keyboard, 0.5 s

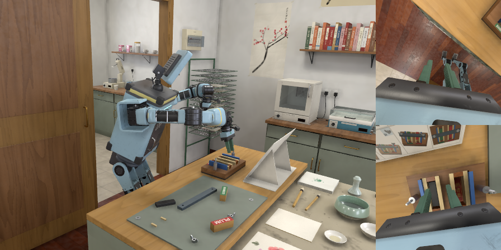R 292 610 1717, 25 96 -16, -54 0 -84, 37. L 153 502 2082, 0 100 0, -24 0 -97, 30. Base. Camera 742, 1 26 97, 100 -4 0

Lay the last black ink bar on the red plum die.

R> a76 r5 s103 i1 q12 j3 z5
